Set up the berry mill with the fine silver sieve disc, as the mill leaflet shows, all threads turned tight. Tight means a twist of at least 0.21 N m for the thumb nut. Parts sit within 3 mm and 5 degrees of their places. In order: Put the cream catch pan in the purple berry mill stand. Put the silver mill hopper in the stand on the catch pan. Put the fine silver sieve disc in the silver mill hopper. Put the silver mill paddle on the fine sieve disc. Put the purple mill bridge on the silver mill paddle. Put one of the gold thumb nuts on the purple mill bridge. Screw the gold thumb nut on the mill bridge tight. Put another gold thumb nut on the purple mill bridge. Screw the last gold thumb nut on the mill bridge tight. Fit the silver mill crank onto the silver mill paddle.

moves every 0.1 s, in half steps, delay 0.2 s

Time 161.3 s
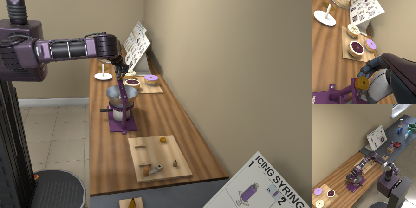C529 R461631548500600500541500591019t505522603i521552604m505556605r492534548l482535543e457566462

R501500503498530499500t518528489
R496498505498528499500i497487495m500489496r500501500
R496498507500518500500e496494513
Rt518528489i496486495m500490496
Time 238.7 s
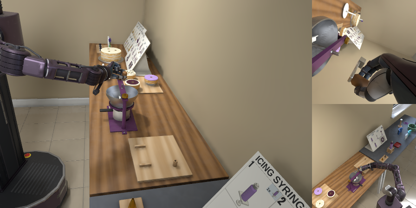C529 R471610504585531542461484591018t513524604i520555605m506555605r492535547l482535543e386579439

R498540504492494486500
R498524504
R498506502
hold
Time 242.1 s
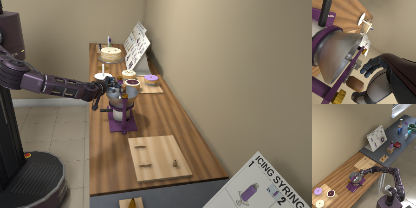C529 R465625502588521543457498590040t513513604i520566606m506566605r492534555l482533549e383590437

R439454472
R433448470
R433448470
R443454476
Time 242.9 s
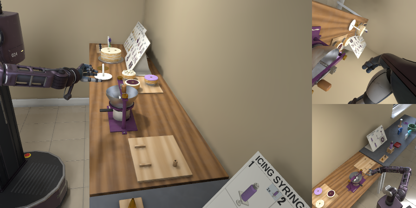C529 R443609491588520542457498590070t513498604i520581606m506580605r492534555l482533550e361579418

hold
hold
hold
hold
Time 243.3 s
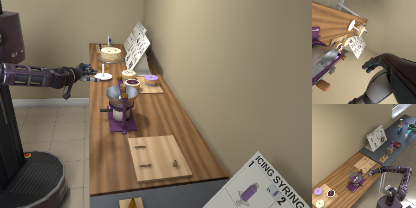C529 R442608490588520543457498590070t513498604i520581606m506580605r492534555l482533550e360578418

hold
hold
hold
hold
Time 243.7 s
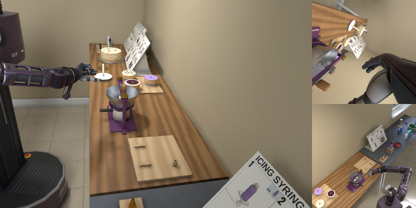C529 R442608490588521543457498590070t513498604i520581606m506580605r492534555l482533550e360578418

hold
hold
hold
hold
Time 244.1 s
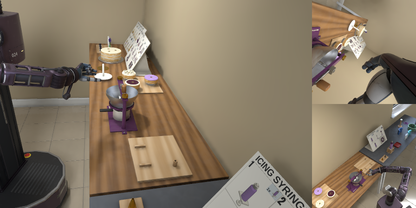C529 R442608490588521543457498590070t513498604i520581606m506580605r492534555l482533550e360578418

done
